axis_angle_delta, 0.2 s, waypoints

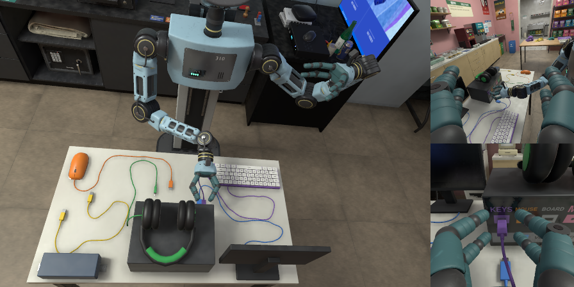R 560 18 109, 97 0 -24, 0 -100 0, 34, tips 19 -25 131, 19 25 131, -19 25 131, -19 -24 131. L 295 344 483, 40 -91 -7, -91 -39 -14, 112, tips 19 66 131, 19 -66 131, -19 -66 131, -19 66 131. Base. Camera 982 -114 1084, -56 15 -82, 2 99 17

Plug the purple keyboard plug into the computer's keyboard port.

right position: 0.0 0.0 0.0; gripper: 2.9; thumb: 0.0 0.3 0.0; index: 0.0 -0.2 0.0; middle: 0.0 -1.4 -0.2; ring: 0.0 1.4 -0.3
left position: 0.0 0.0 0.0
